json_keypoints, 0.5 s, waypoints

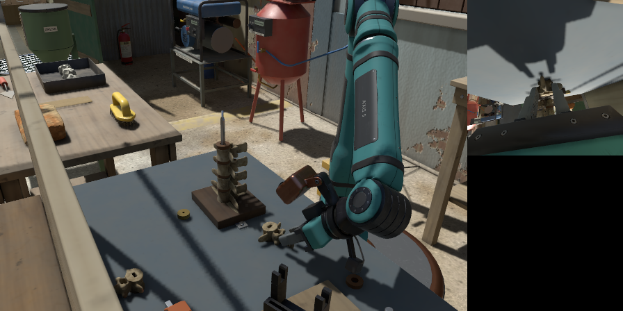R 408 246 33, 31 -69 -65, 91 41 0, 27. Camera 794 828 579, -36 -81 -46, -91 40 0
{"arm": {"points": [370.8, 328.4, 111.9, 386.2, 236.0, 33.2, 429.3, 255.1, 33.3]}}

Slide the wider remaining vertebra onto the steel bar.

{"arm": {"points": [371.2, 328.2, 99.1, 386.5, 235.8, 20.5, 429.6, 254.9, 20.5]}}
